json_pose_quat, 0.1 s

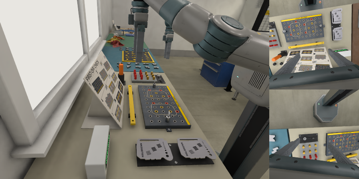R 399 -501 176, 2 23 -97, 18 96 23, 128. L 681 -41 312, 0 0 -100, 0 100 0, 128. Base. Camera 746 580 485, -9 -87 -49, -100 7 6
{"right": {"position": [0.399, -0.501, 0.176], "rotation": [0.002, 0.089, 0.989, 0.117], "gripper": 0.128}, "left": {"position": [0.681, -0.041, 0.312], "rotation": [0.001, 0.001, -1.000, -0.001], "gripper": 0.128}, "base": [0.000, 0.000, 0.000]}

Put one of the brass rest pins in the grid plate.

{"right": {"position": [0.413, -0.489, 0.163], "rotation": [0.000, 0.076, 0.990, 0.117]}}
